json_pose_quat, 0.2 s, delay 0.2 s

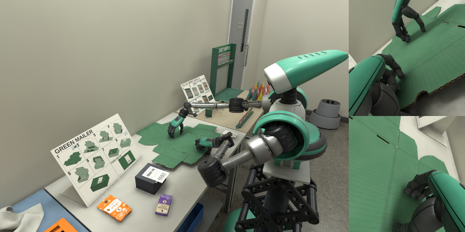R 661 -81 17, 2 -1 -100, 38 92 0, 56, tips 15 12 125, 21 83 125, 4 83 125, -12 84 122, -28 86 109. L 437 0 11, 36 -5 -93, -93 8 -36, 29, tips 16 -17 107, 16 -78 108, 6 -44 74, -10 -40 66, -22 -39 59. Base. Camera 54 990 758, 46 -78 -43, -86 -50 -1
{"right": {"position": [0.661, -0.081, 0.017], "rotation": [0.013, 0.195, 0.981, -0.003], "gripper": 0.056, "thumb": [0.015, 0.012, 0.125], "index": [0.021, 0.083, 0.125], "middle": [0.004, 0.083, 0.125], "ring": [-0.012, 0.084, 0.122], "little": [-0.028, 0.086, 0.109]}, "left": {"position": [0.437, 0.000, 0.011], "rotation": [0.119, -0.662, 0.727, -0.140], "gripper": 0.029, "thumb": [0.016, -0.017, 0.107], "index": [0.016, -0.078, 0.108], "middle": [0.006, -0.044, 0.074], "ring": [-0.010, -0.040, 0.066], "little": [-0.022, -0.039, 0.059]}, "base": [0.000, 0.000, 0.000]}

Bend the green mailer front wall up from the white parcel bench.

{"right": {"position": [0.617, -0.088, 0.050], "rotation": [0.008, 0.212, 0.977, -0.003], "gripper": 0.063, "thumb": [0.015, 0.009, 0.125], "index": [0.021, 0.087, 0.125], "middle": [0.004, 0.086, 0.125], "ring": [-0.012, 0.085, 0.122], "little": [-0.027, 0.087, 0.109]}, "left": {"position": [0.440, 0.000, 0.009], "rotation": [0.118, -0.662, 0.727, -0.139], "thumb": [0.016, -0.016, 0.106], "middle": [0.006, -0.044, 0.075], "little": [-0.021, -0.039, 0.060]}}
